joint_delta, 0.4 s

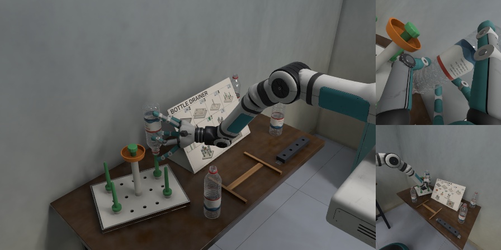R joints 6 87 60 -47 -66 114, 873 86 247, 81 59 0, 59 -81 0, 61, tips 0 -38 147, 105 -34 136, 22 31 146, -23 32 147, -105 -34 136. Torso joints 964. Base. Camera 11 790 997, 59 -60 -54, -72 -69 -2

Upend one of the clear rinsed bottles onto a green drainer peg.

R500584404496508510485t500503499i500500500m500498500r501497499l499500500 B500500500
